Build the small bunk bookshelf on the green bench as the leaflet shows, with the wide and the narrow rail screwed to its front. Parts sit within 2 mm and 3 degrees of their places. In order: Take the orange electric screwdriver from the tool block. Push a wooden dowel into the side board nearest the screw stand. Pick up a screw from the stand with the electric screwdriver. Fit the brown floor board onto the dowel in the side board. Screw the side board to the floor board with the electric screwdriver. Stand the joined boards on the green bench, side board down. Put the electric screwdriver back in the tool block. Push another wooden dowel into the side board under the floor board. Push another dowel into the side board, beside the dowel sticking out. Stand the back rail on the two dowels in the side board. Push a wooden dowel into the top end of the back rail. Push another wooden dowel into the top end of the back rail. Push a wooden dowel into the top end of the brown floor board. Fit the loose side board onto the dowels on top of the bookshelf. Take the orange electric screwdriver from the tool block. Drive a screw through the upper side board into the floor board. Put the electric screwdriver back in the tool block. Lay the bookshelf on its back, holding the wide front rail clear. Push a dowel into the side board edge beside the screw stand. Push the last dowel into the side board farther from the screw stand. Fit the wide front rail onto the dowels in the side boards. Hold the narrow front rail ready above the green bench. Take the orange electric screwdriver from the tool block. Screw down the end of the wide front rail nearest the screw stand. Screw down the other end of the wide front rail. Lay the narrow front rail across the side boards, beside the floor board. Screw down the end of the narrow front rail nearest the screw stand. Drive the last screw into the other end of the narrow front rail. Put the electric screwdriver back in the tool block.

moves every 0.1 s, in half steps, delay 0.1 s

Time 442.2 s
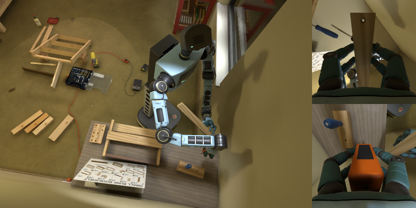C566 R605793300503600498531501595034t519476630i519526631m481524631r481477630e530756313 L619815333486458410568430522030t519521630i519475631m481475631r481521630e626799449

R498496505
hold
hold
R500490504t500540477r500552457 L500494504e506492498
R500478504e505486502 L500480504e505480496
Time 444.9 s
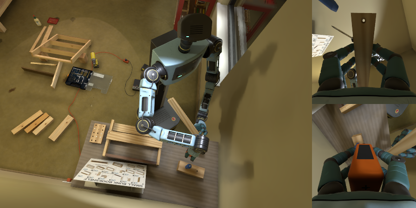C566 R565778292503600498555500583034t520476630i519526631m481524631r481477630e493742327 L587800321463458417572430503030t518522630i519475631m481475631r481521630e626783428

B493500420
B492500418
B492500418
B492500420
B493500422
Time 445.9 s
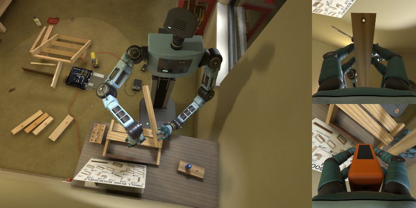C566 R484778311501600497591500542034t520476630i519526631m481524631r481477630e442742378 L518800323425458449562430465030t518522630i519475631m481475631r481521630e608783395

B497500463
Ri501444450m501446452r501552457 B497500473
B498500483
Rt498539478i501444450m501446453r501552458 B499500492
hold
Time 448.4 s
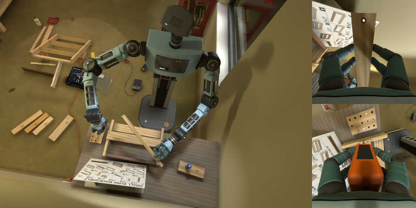C566 R428800335500600499532501595034t519476630i519526631m481524631r481477630e421740412 L525803285429512431530416455030t518522630i519475630m481475631r481521630e613775379

R447544524501466502500 L596474422520472470500e520478479
R464548519501476502500 L599468430520472470500e518478480
R483536511 L604464436520472470500
L609460443521470472500
L614454452522470474500
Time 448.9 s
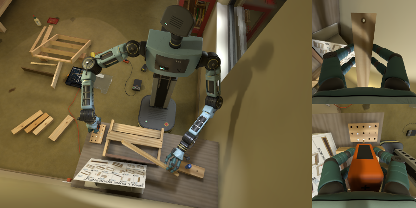C566 R420809338500600500516500599034t519476630i519526631m481524631r481477630e420741415 L546797269450537422520417447030t518522630i519475630m481475631r481522630e619770375

L616450462523470476500
L615446470523470476500
L614444478521470478500
R502496504 L603446488520472481500
R502496504500498500500 L587454495517476484500t501461478m500555447
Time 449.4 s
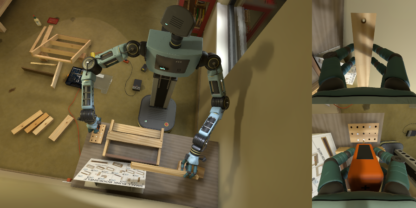C566 R420809338500600500516500599034t519476630i519526631m481524631r481477630e420741415 L571787262476557421518423439030t518522630i519475630m481475631r481522630e626762370

L556470501e507486491
L529484501e498496496
Le495502498
hold
Rt499539479i501444449m501446452r501552458
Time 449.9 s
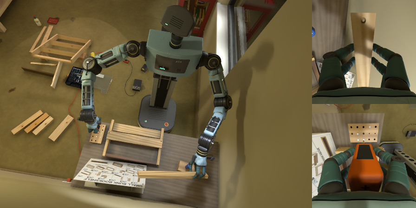C566 R420809339500600500515500599034t519476630i519526631m481524631r481477630e420741415 L578783261484562423519425436030t519522630i519475630m481475631r481522630e627760369

Ri501444449m501446452r501552458
R505502502i501444449m501446452r501552458
R507512501i501444449m501446452r501552458
R509522501i501445449m501446452r501552458
R510528503i501445449m501446452r501552458
R508530503i501445449m501446452r501552458
R505530502i501445449m501446452r501552458
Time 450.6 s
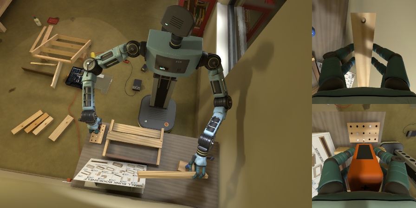C566 R421815338500600500515500599034t519476630i519526631m481524631r481477630e421743414 L578783261484562423519425436030t519522630i519475630m481475631r481522630e627760369

R503524503i501445449m501446452r501552458
R503512503i501445449m501446452r501552458
Ri501445449m501447452r501552458
Ri501445449m501447452r501552458
Ri501445449m501447452r501552458
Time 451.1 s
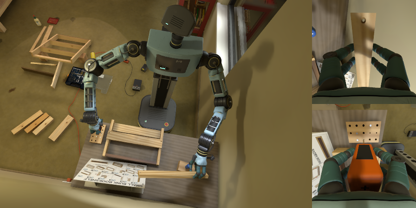C566 R422817338500600500515500599034t519476630i519526631m481524630r481477630e422744413 L579783262484561423519425436030t519522630i519475630m481475631r481522630e627760369

Ri501445449m501447452r501552458
Ri501445449m501447452r501552458
Ri501445449m501447452r501552458
Ri501445449m501447452r501552458
R499500503i501445449m501447452r501552458
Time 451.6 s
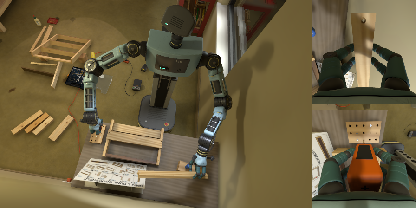C566 R422817338500600500515500599034t519476630i519526631m481524630r481477630e422744413 L578783261484561423519425436030t519522630i519475630m481475631r481522630e627760369

R499492503i501445449m501447452r501552458
R501482502i501445449m501447452r501552458
R501468502i501445449m501447452r501552458
R502450504i501445449m501447452r501552458
R504436505i501445449m501447452r501552458
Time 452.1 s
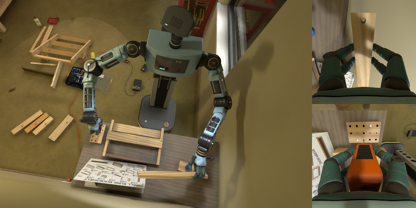C566 R421815338500600500515500599034t519476630i519526631m481524630r481477630e421742414 L578783261484562423519425436030t519522630i519475630m481475631r481522630e627760369

R504424505i501445449m501447452r501552458
R503414503i501445449m501447452r501552458
R502422504i501445449m501447452r501552458
R501448502i501445449m501447452r501552458
Ri501445449m501447452r501552458
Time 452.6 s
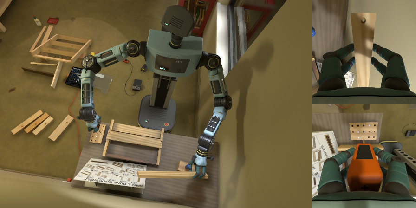C566 R422798338500600500515500599034t519476630i519526631m481524630r481477630e419738416 L578783261484561423519425436030t519522630i519475630m481475631r481522630e627760369

Ri501445449m501447452r501552458
Ri501445449m501447452r501552458
Ri501445449m501447452r501552458
R506494504i501445449m501447452r501552458
R522486502i501445449m501447452r501552458
R542476502i501445449m501447452r501552458
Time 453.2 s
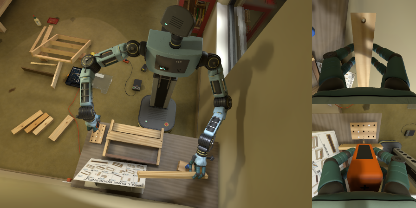C566 R422797338500600500515500599034t519476630i519526631m481524630r481477630e419737415 L578783261484561423519425436030t519522630i519475630m481475631r481522630e627760369

R567464501502500499500i501445449m501447452r501552458
R582460499i501445449m501447452r501552458
R575476500i501445449m501447452r501552458
R555498502502502499500t499539479i501445449m501447452r502552458
R531510502i501445449m501447452r502552458 L502498504499500503500
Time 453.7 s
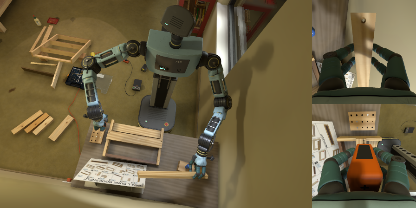C566 R436793338500600501515499599034t519475630i519526631m481524630r481477630e420738413 L578783261484561423519425436030t519522630i519475630m481475631r481522630e627760369

Ri501445449m501447452r502552458
R503500503499500498500i501445448m501447452r502552458
Ri501445448m501447452r502552458
R502496504i501445449m501447452r502552458
Ri501445449m501447452r502552458
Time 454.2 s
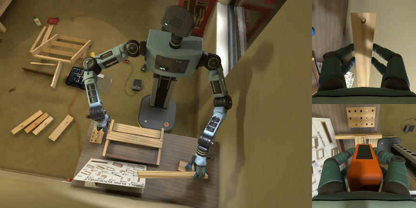C566 R438794338501600501516499599034t518475630i519526631m481524630r481477630e420739412 L578783261483561423519425437030t519522630i519475630m481475631r481522630e627760369

R503500501i501445449m501447452r502552458
R500506500i501445448m501447452r502552458
R499512498i501445448m501447452r502552458
R499514498i501445449m501447452r502552458
R500516500i501445449m501447452r502552458
R501516502i501445448m501447452r502552458
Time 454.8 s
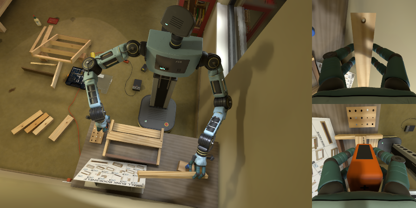C566 R437796337501600501516499599034t518475630i519526631m481524630r481477630e421740412 L578783261483561423519425437030t519522630i519475630m481475631r481522630e627760369

R502514504t500539480i501445448m501447452r502552458
Ri501445448m501447452r502552458
Ri501445448m501447452r502552458
Rt499540479i501445448m501447452r502552458
Ri501445448m501447452r502552458
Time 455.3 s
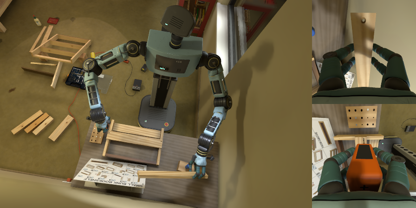C566 R437799337501600501516499599034t519475630i519526631m481523630r481477630e421740412 L578783261483561423519425437030t519522630i519475630m481475631r481522630e627760369

Ri501445448m501447452r502552458
R503498501i501445448m501447452r502552458
R503506503i501445448m501447452r502552458
R503514503i501445448m501447452r502552458
R502520504i501445448m501447452r502552458
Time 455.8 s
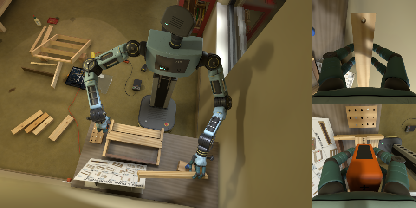C566 R437800337501600501516499599034t519475630i519526631m481523630r481477630e421741412 L578783261483561423519425437030t519522630i519475630m481475631r481522630e627760369

R501520502i501445448m501447452r502552458
R502516504i501445448m501447452r502552458
R502512504i501445448m501447452r502552458
Ri501445448m501447452r502552458
Ri501446448m501447452r502552458
